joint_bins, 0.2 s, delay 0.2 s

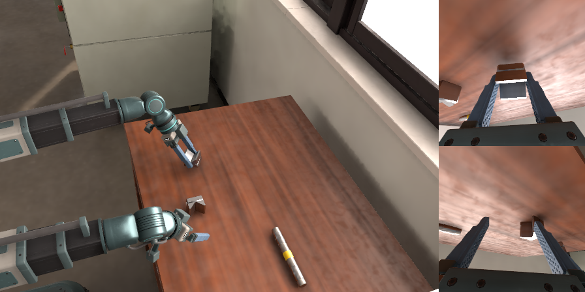R joints 0 51 51 22 -59 -39, 677 -89 905, 51 33 -79, -54 84 0, 80. L joints 7 77 119 21 -67 -45, 747 174 890, 43 -29 -85, 55 83 0, 45. Torso joints 605. Camera 511 -632 1816, 26 65 -72, 95 -32 6

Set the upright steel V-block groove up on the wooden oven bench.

128 128 128 128 128 128 255 125 123 123 111 133 164 111 128
